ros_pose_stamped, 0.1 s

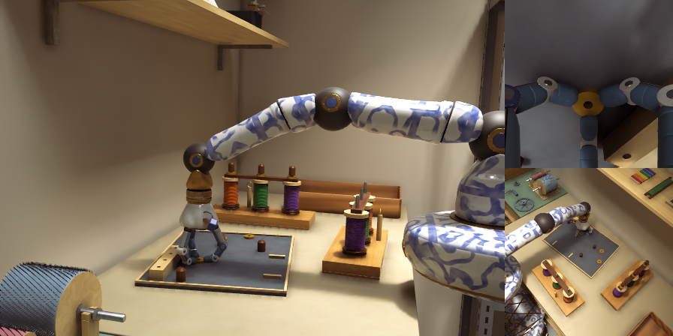R 694 23 786, 0 0 -100, 98 20 0, 24, tips 0 -20 132, 17 10 131, -17 10 131. Base. Camera 258 1121 1189, 27 -95 -14, -96 -27 2
pose: {position: {x: 0.6937, y: 0.0233, z: 0.7863}, orientation: {x: 0.633, y: 0.774, z: 0.000, w: 0.001}}
gripper: {position: 0.0237}
thumb: {thumb_x: 0.0000, thumb_y: -0.0201, thumb_z: 0.1315}
index: {index_x: 0.0168, index_y: 0.0098, index_z: 0.1312}
middle: {middle_x: -0.0173, middle_y: 0.0100, middle_z: 0.1315}
base: {forward: 0.0000, left: 0.0000, turn_left: 0.000}

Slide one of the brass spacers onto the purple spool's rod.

pose: {position: {x: 0.6931, y: 0.0227, z: 0.7940}, orientation: {x: 0.633, y: 0.774, z: 0.000, w: 0.001}}
gripper: {position: 0.0088}
thumb: {thumb_x: 0.0000, thumb_y: -0.0103, thumb_z: 0.1255}
index: {index_x: 0.0029, index_y: 0.0019, index_z: 0.1215}
middle: {middle_x: -0.0023, middle_y: 0.0015, middle_z: 0.1214}
base: {forward: 0.0001, left: 0.0000, turn_left: 0.000}
